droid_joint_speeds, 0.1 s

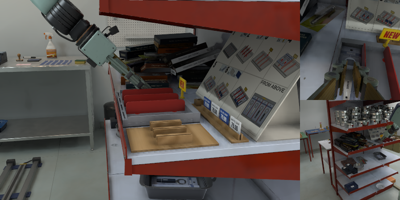R joints 34 29 101 69 25 88, 893 -416 366, 72 0 -69, -1 -100 0, 15. Torso joints 21. Base. Camera 745 -1328 599, 18 94 -29, 98 -18 0

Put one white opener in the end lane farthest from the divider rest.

[0.00, 0.00, 0.00, 0.00, 0.00, 0.00, 0.85, 0.000, 0.000, 0.000, 0.00]
